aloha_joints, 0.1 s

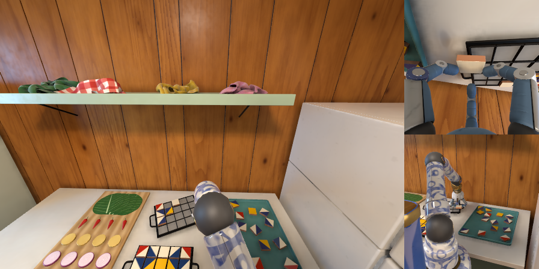R joints -34 47 -26 87 37 29 -89, 665 182 66, 39 11 -91, 14 97 18, 40, tips 0 -34 134, 25 16 133, -18 10 129. Torso joints 503. Base. Camera 33 155 767, 93 3 -35, 4 -100 0
[-0.589, 0.820, -0.446, 1.511, 0.640, 0.509, -1.557, 0.28, 0.000, -0.034, 0.134, 0.025, 0.016, 0.133, -0.018, 0.010, 0.129, 0.503, 0.000, 0.000, 0.000]

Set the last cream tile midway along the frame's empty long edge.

[-0.679, 0.824, -0.447, 1.505, 0.609, 0.514, -1.493, 0.18, 0.000, -0.027, 0.131, 0.019, 0.007, 0.129, -0.018, 0.010, 0.129, 0.504, 0.000, 0.000, 0.000]
